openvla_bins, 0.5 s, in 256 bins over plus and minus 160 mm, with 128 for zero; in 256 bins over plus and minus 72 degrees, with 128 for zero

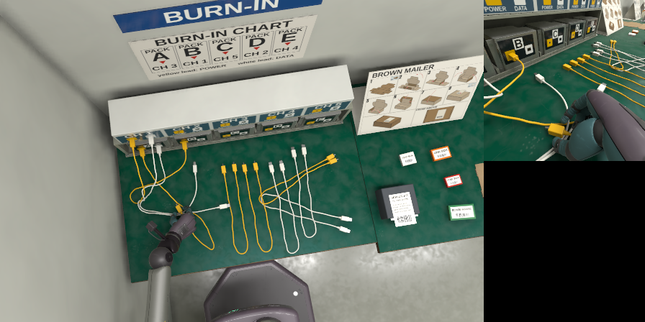R -229 187 1548, -28 -29 91, 85 -51 10, 13, tips 15 27 125, 15 67 126, 7 43 74, -10 41 66, -21 39 60. Base. Camera 1581, 0 -19 -98

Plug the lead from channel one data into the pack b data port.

128 127 130 128 128 128 13 128 133 128 128 123 128 128 128 128 128 128 128 128 128 128 128 128 128
